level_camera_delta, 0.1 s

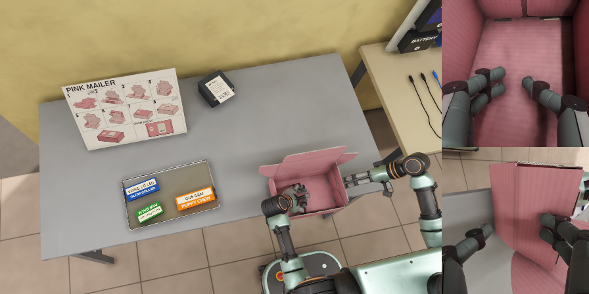R 494 1266 372, -64 77 -5, -74 -64 -21, 61, tips 0 -39 145, 12 39 146, -12 39 146. L 333 1364 345, 61 72 33, 27 20 -94, 20, tips 0 17 144, 12 -20 146, -12 -20 146. Base. Camera 2185, 1 93 38, 100 -1 0

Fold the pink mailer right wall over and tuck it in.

R465515500502501497479t500507498i500494499m500494499 L499508499499500501505t500505502i500500500m500500501 B500500500
